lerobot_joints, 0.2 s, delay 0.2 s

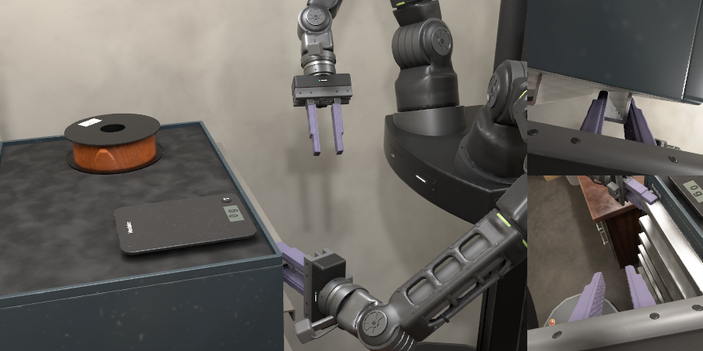R joints -20 8 0 136 37 27 -94, 373 50 173, 11 63 -77, 99 -16 0, 32. L joints 71 69 42 83 26 71 -44, 526 244 64, 33 -95 0, 0 0 100, 24. Torso joints 597. Camera 815 1257 665, -23 -89 -39, -97 26 -2
{"right_j1.pos": -20.3, "right_j2.pos": 8.1, "right_j3.pos": -0.1, "right_j4.pos": 136.5, "right_j5.pos": 37.0, "right_j6.pos": 27.4, "right_j7.pos": -93.8, "right_grip.pos": 29, "left_j1.pos": 70.7, "left_j2.pos": 69.1, "left_j3.pos": 42.0, "left_j4.pos": 82.5, "left_j5.pos": 26.2, "left_j6.pos": 71.0, "left_j7.pos": -43.7, "left_grip.pos": 22, "t1.pos": 597.5}

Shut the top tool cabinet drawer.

{"right_j1.pos": -20.3, "right_j2.pos": 8.1, "right_j3.pos": -0.1, "right_j4.pos": 136.5, "right_j5.pos": 37.0, "right_j6.pos": 27.4, "right_j7.pos": -93.8, "right_grip.pos": 29, "left_j1.pos": 70.7, "left_j2.pos": 69.1, "left_j3.pos": 42.1, "left_j4.pos": 82.5, "left_j5.pos": 26.2, "left_j6.pos": 71.1, "left_j7.pos": -43.6, "left_grip.pos": 40, "t1.pos": 597.5}
